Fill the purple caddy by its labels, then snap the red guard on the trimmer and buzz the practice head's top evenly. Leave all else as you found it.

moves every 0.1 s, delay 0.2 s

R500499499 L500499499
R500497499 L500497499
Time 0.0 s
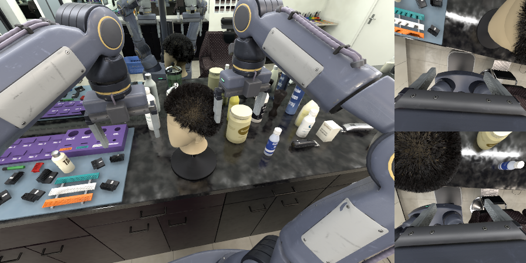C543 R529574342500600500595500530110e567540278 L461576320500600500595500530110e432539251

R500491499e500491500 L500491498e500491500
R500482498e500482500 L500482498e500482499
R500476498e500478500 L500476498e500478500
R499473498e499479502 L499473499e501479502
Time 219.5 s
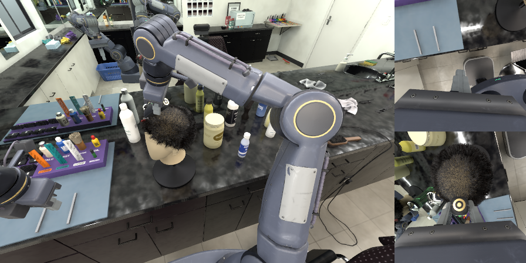C543 R469578360484593534487532406035e546549310 L411611294499598518600500504000e396558207

R500493498501499504500
hold
R500498499
hold
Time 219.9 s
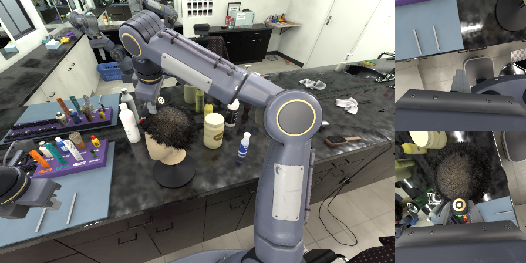C543 R467577359486593534487532406035e543550311 L411611294499598518600500504000e396559207

hold
R510496496503496507500
R519493492505492514500
R529491488506490517500
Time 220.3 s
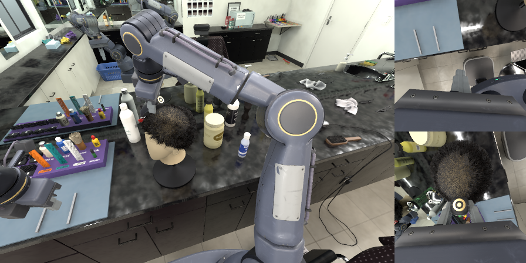C543 R467577359485593534487532406035e543550311 L411611294499598518600500504000e396559207

R532491487506488517500
R532494488506488516500
R531500491505490514500
R530503493505492513500
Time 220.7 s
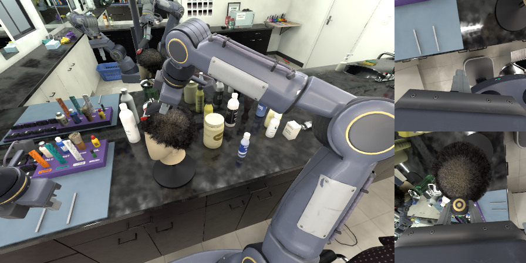C543 R477574356459583537493537407035e566545295 L411611294499598518600500504000e396559207

R531505495505492513500
R534508496506491514500
R536510497508490515500
R537514499509490515500
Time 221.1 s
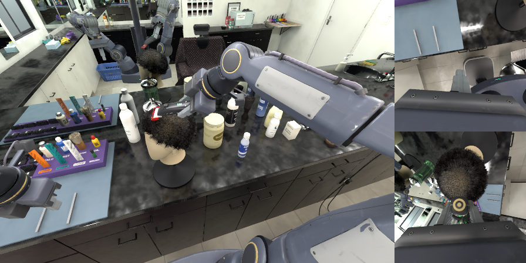C543 R490576353438570535497543410035e569540267 L411611294499598518600500504000e396558208

R534520502509491513500
R528524505508493511500
R520522506507495509500
R511516505505497505500
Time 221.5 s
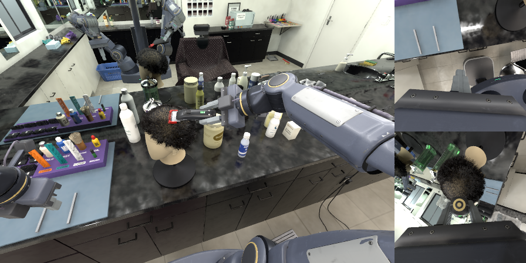C543 R505583353420551533499553415035e566539258 L411611294499598518600500504000e396558208

R502511504
R495505501
R493500499500500499500
R493495497500502497500
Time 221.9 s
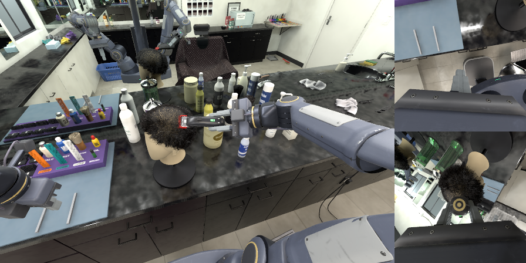C543 R511591356415541532498559419035e568539264 L411611294499598518600500504000e396558207

R490492495500503496500
R488490494500503495500
R487490495500503495500
R486491495500504494500
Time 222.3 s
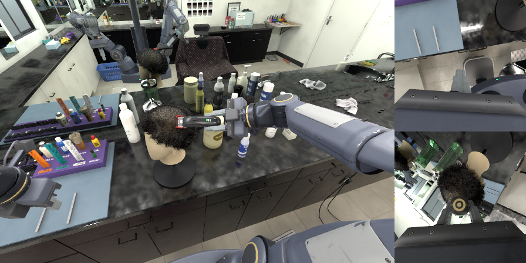C543 R507590355417545534499559419035e568539262 L411611294499598518600500504000e396558208

R486491495500504494500
R486491495500504494500
R486492495500504493500
R485493496500505493500
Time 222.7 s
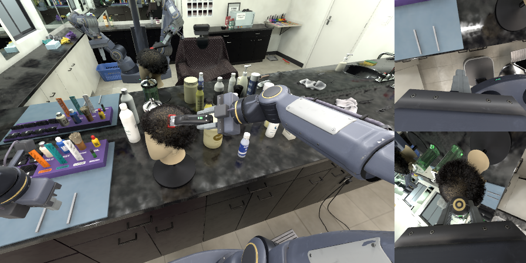C543 R501586353424552538500559419035e567539257 L411611294499598518600500504000e396558208

R484494497500505492500
R483495497499505492500
R481496498499505492500
R480496498500505492500
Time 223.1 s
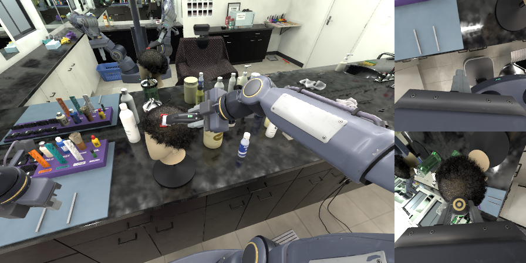C543 R494583352433561543501559419035e565539256 L411611294499598518600500504000e396558208

R482497498500505492500
R483497498500506491500
R486497499500505492500
R488496500500504494500
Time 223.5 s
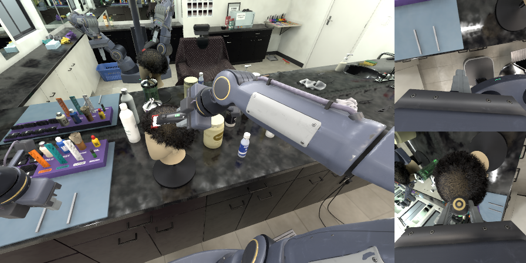C543 R486582351446569547503558418035e564538260 L411611294499598518600500504000e396558208

R488497500500504494500
R485499499500505492500e457494489
R483500498500506490500e450496488
R483500499500507488500e448500490
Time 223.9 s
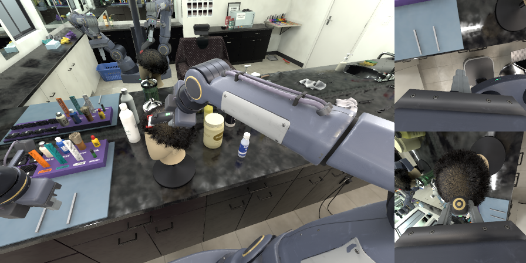C543 R480581351458575551503557418035e557537263 L411611294499598518600500504000e396558207

R484500500500507489500
R490500500500505492500
R495499499500503496500
R499496498500500501500
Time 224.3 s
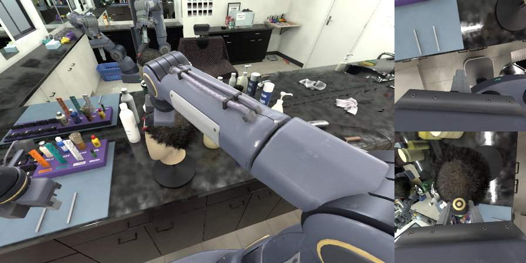C543 R473582351477581554504556417035e535536258 L411611294499598518600500504000e396558208

R500493496501498504500
hold
R501497498500499501500
hold
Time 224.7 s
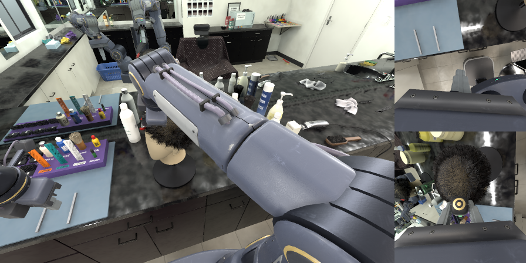C543 R470581351478581554504556417035e532536258 L411611294499598518600500504000e396558207

hold
hold
hold
R512495497501494507500
R522492495502488512500
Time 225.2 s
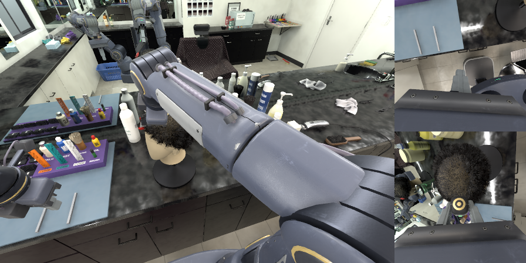C543 R470580350477581554504556417035e533536258 L411611294499598518600500504000e396558207

R523495495501489511500
R514498497500494506500
R509498498500496504500e530504513
R510496498501496503500e537507520
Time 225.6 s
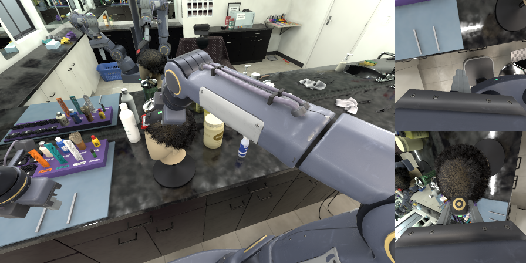C543 R476578349461576551507558419035e552536261 L411611294499598518600500504000e395558208

R511498499501496504500e541511527
R508504499499496503500e528509521
R505508499498495502500e502501497
R507500498500496503500e487495473
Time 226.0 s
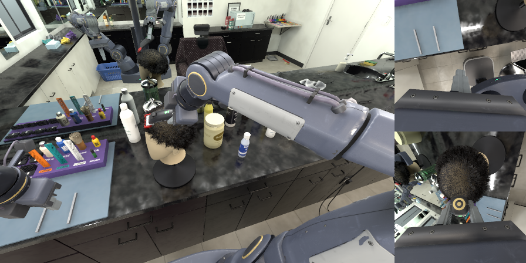C543 R481578349454574549509559420035e568539269 L411611294499598518600500504000e396558208

R510492498502497505500e489496470
R512492499502497505500
R513497500501496505500
R521501502501493508500
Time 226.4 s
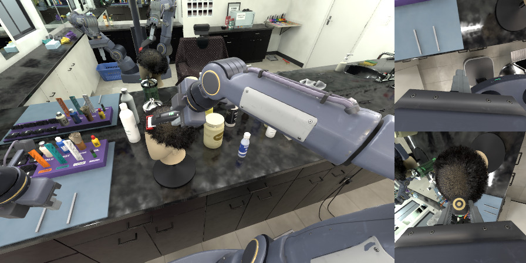C543 R484579349447572545512559420035e567539263 L411611294499598518600500504000e396558208

R532505505502489511500
R539507507502487512500
R544512513503484515500
R546518519505482517500
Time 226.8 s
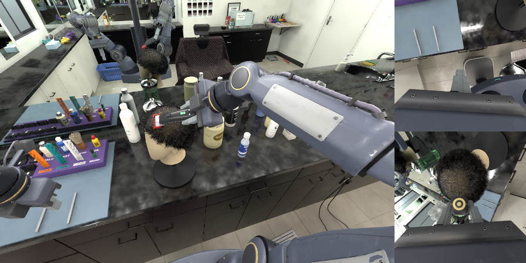C543 R493579350434564540513562423035e567539257 L411611294499598518600500504000e396558208

R542525524506483517500
R533529527506486514500
R522528525505490511500
R514524520504492509500
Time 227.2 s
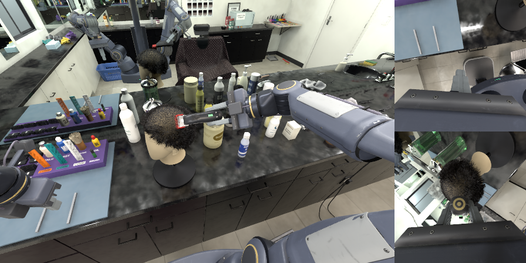C543 R511587358413543523516570430035e570540269 L411611294499598518600500504000e396558208

R504515511503496506500
R496507504
R493500498501501499500
R493498496501501498500
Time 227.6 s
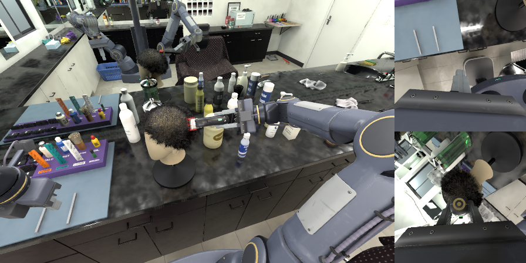C543 R517597366406530515514576437035e574545287 L410611294499598518600500504000e395558207

R494494492501503497500
R493491489500504496500
R491489486501505496500
R490489486501505496500
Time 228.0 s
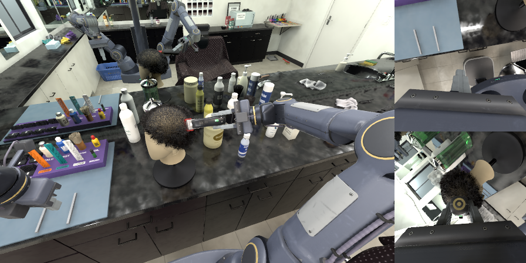C543 R514597365407532518515577437035e574544285 L411611294499598518600500504000e396558207

R489490487501505495500
R488490488501505495500
R488492488501505495500
R488492489502505495500
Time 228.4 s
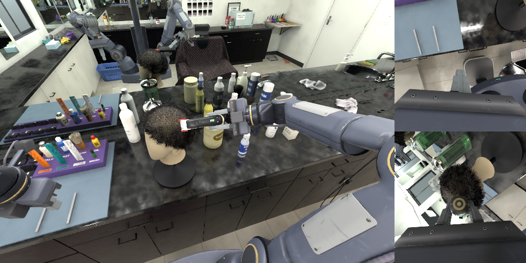C543 R510593360411538525515576437035e571541273 L411611294499598518600500504000e396558207

R488492489502506495500
R487492489501506494500
R486493490501506494500e494499479
R484494490502507494500
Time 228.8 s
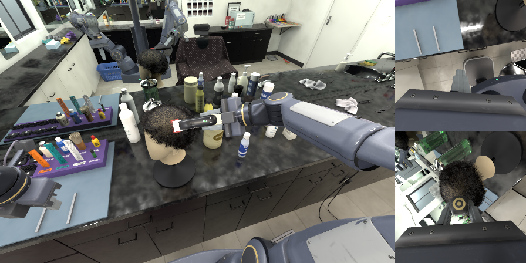C543 R504589355417545533516576438035e570540263 L411611294499598518600500504000e396558207

R483495491502508493500
R481496491502507493500
R480497492502508493500
R480496492502509492500
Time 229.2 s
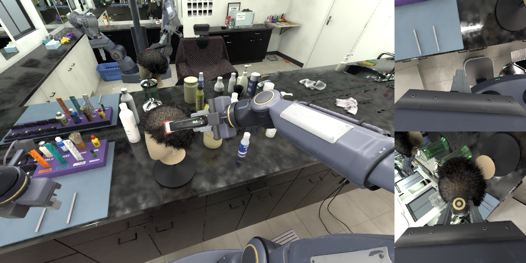C543 R497587352426552543518576438035e567539255 L411611294499598518600500504000e396558208

R480496493502510491500
R481497494502510491500
R482498494502510491500
R482499494502509492500
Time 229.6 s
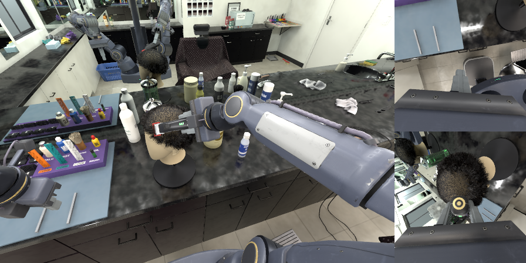C543 R488586348440560554519576438035e562539250 L411611294499598518600500504000e396558208

R487500496502507494500
R493500498501504496500
R498497497500500500500
R500495494500498502500
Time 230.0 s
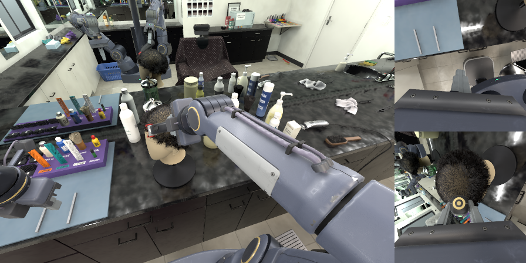C543 R481586347456564563520575437035e546538243 L411611294499598518600500504000e396558208

R501495494500498502500
hold
hold
hold
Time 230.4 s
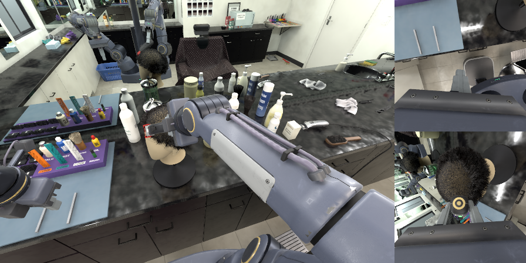C543 R480585345456564563521575437035e546539241 L411611294499598518600500504000e396558208

hold
hold
R501498500
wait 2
R499498488497499503500 L514498504499500501500
R499499477493499507500 L528496508e512485516
